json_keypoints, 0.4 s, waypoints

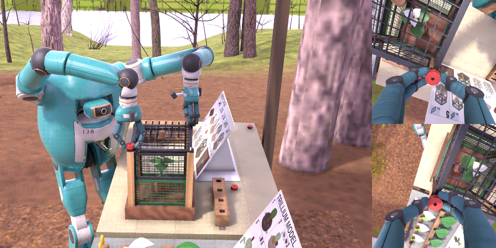R 530 -32 301, 0 -1 -100, 15 99 -1, 19, tips 0 -18 145, 12 16 146, -12 20 147. L 465 258 301, -1 -1 -100, -98 21 0, 20, tips 0 18 145, 12 -18 146, -12 -19 146. Base. Camera 1767 -598 974, -77 50 -40, 53 85 2
{"right": {"points": [530.1, -30.9, 421.4, 527.5, -51.3, 301.6, 533.4, -12.9, 301.2], "thumb": [0.0, -17.8, 145.2], "index": [11.5, 16.0, 145.6], "middle": [-11.5, 20.4, 146.7]}, "left": {"points": [465.4, 259.4, 420.6, 445.2, 262.2, 300.7, 484.1, 254.0, 300.6], "thumb": [0.0, 18.4, 144.6], "index": [11.5, -17.5, 145.7], "middle": [-11.5, -19.4, 146.2]}, "base": [0.0, 0.0, 0.000]}

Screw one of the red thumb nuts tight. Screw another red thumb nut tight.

{"right": {"points": [529.8, -31.1, 422.3, 523.5, -42.6, 302.4, 536.0, -22.1, 302.2], "thumb": [0.0, -6.6, 141.0], "index": [11.5, 11.0, 143.7], "middle": [-11.5, 7.5, 142.9]}, "left": {"points": [464.9, 260.6, 420.7, 454.3, 266.6, 300.7, 474.7, 252.6, 300.7], "thumb": [0.0, 4.4, 139.2], "index": [11.5, -8.0, 142.4], "middle": [-11.5, -7.5, 142.6]}, "base": [0.0, -0.1, 0.000]}
